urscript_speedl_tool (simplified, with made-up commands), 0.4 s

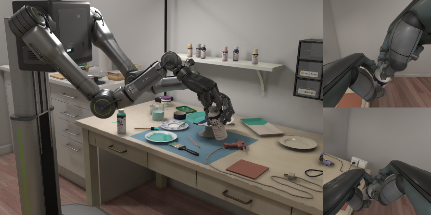R 205 374 1334, 35 93 6, 68 -21 -71, 19, tips 18 36 148, 28 70 149, 8 76 149, -12 51 67, -26 49 60. L 226 429 1336, -9 75 -66, -86 28 43, 40, tips 19 -23 149, 30 -79 149, 7 -81 150, -12 -51 66, -26 -50 60. Camera 682, 0 27 96, 100 0 0

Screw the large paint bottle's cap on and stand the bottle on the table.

right: speedl(in_tool([0.000, 0.002, -0.001, 0.00, 0.01, 1.06]), a=5)
right: rq_move(246)
right: set_thumb([0.000, 0.000, 0.000])
right: set_index([0.000, 0.000, 0.000])
right: set_middle([0.000, 0.000, 0.000])
right: set_ring([0.000, 0.000, 0.000])
right: set_little([0.000, 0.000, 0.000])
left: speedl(in_tool([0.000, 0.000, 0.000, 0.00, 0.00, 0.00]), a=5)
left: rq_move(200)
left: set_thumb([0.000, 0.000, 0.000])
left: set_index([0.000, 0.000, 0.000])
left: set_middle([0.000, 0.000, 0.000])
left: set_ring([0.000, 0.000, 0.000])
left: set_little([0.000, 0.000, 0.000])
